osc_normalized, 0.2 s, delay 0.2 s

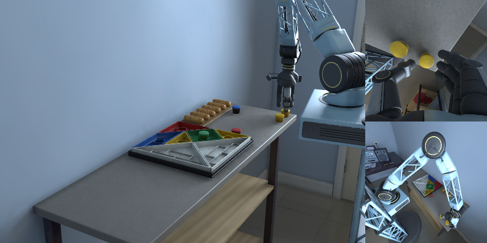R 336 -513 59, -1 1 -100, 24 -97 -1, 52, tips 0 -39 175, 30 37 178, 0 37 178, -30 37 178. Camera -6 1749 805, 34 -87 -35, -93 -36 0

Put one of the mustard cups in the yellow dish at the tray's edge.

[0.005, -0.001, -0.019, 0.000, 0.000, 0.000, 0.31, 0.000, 0.000, 0.000, 0.000, 0.000, 0.000, 0.000, 0.000, 0.000, 0.000, 0.000, 0.000]
